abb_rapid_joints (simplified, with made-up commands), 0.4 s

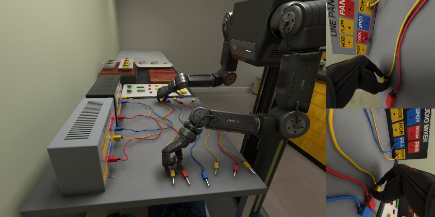R joints -13 13 -7 108 -26 -58 2, 424 -305 14, 6 -57 -82, 99 11 0, 6, tips 13 26 104, 13 51 106, 5 37 62, -8 34 55, -18 32 50. L joints -7 12 -10 103 -28 -62 6, 451 297 14, 3 57 -82, -100 5 0, 5, tips 13 -26 105, 13 -51 106, 5 -36 62, -9 -33 55, -18 -33 50. Torso joints 877. Base. Camera 542 731 460, -11 -89 -44, -99 11 2
T_ROB_R: MoveAbsJ [-13.3,12.8,-7.2,108.4,-25.7,-58.4,2.1], v10, fine, tool0;
T_ROB_R: g_MoveTo 5.6;
T_ROB_R: Set_thumb [12.9,25.8,104.3];
T_ROB_R: Set_index [13.5,51.3,105.7];
T_ROB_R: Set_middle [5.5,36.7,62.0];
T_ROB_R: Set_ring [-8.4,33.8,55.1];
T_ROB_R: Set_little [-18.0,32.4,50.3];
T_ROB_L: MoveAbsJ [-7.0,11.8,-9.8,103.2,-27.9,-61.8,5.8], v10, fine, tool0;
T_ROB_L: g_MoveTo 4.9;
T_ROB_L: Set_thumb [12.7,-26.1,104.7];
T_ROB_L: Set_index [13.4,-51.1,106.0];
T_ROB_L: Set_middle [5.2,-36.2,62.2];
T_ROB_L: Set_ring [-8.7,-33.5,55.3];
T_ROB_L: Set_little [-18.2,-33.0,50.3];
Set_torso [876.6];
Set_base [0.0,0.0,0.0];

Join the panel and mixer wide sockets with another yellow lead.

T_ROB_R: MoveAbsJ [-13.3,12.8,-7.2,108.3,-25.8,-58.3,2.1], v10, fine, tool0;
T_ROB_R: g_MoveTo 0.0;
T_ROB_R: Set_thumb [13.8,35.5,101.7];
T_ROB_R: Set_index [15.1,40.5,102.3];
T_ROB_R: Set_middle [5.5,36.7,60.0];
T_ROB_R: Set_ring [-8.4,33.8,54.1];
T_ROB_R: Set_little [-18.0,33.4,48.3];
T_ROB_L: MoveAbsJ [-6.9,11.8,-9.8,103.1,-27.9,-61.8,5.8], v10, fine, tool0;
T_ROB_L: g_MoveTo 0.0;
T_ROB_L: Set_thumb [14.5,-41.6,99.0];
T_ROB_L: Set_index [16.5,-34.0,99.7];
T_ROB_L: Set_middle [5.1,-36.2,59.2];
T_ROB_L: Set_ring [-8.7,-33.4,52.3];
T_ROB_L: Set_little [-17.2,-33.0,48.3];
